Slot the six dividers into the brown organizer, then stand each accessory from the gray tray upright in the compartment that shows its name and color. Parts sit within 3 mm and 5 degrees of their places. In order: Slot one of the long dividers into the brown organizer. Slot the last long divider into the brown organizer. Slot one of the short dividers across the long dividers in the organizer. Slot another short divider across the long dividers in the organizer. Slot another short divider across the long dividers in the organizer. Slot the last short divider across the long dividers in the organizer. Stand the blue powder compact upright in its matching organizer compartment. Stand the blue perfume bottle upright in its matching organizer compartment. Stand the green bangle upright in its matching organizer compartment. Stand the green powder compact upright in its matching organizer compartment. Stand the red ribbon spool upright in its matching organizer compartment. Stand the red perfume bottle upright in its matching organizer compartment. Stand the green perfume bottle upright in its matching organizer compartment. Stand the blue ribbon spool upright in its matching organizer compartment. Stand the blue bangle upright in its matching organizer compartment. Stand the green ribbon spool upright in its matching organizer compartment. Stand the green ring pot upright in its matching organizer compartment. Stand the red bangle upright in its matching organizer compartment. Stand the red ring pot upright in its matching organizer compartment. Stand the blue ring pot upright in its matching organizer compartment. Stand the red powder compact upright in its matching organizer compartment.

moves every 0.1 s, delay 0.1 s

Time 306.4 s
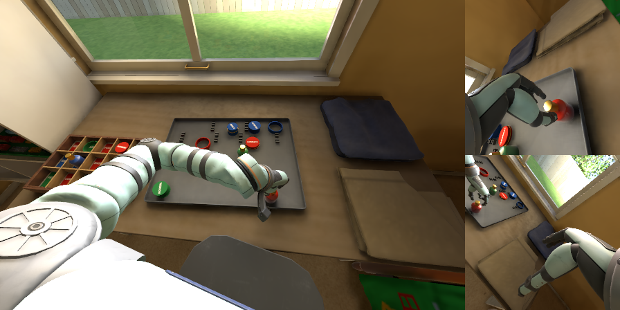C556 R601555253500600500492500600081t513490603i518589604m503590605e596519158 L522623295500600500413500451020t513483604i513438605m505464562e434594310

L499506500
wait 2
L499499499t500498500i500503500
Lt500496500i500505500
Lt500496500i500505500
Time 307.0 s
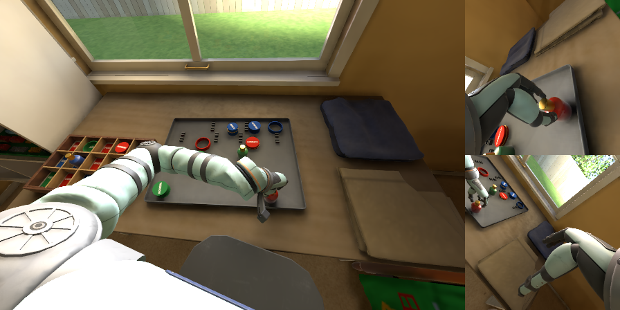C556 R601555253500600500492500600081t513490603i518589604m503590605e596519158 L522625295500600500413500451019t513483604i513439605m505464562e433595310

Lt500496500i500505500
Lt500496500i500505500
Li500505500
Lt499496500i500506500
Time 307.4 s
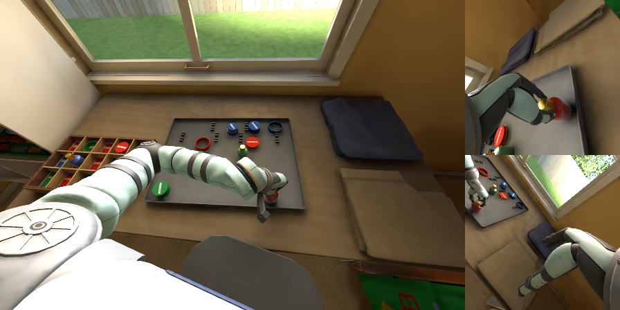C556 R601555253500600500492500600081t513490603i518589604m503590605e596519158 L522625295500600500413500451010t513478604i513446606m505464562e433595309

Lt499501500i500504500
Lt500497499i501505498
Lt501491498i501509497m500500498
Lt502486497i502511496m500500497
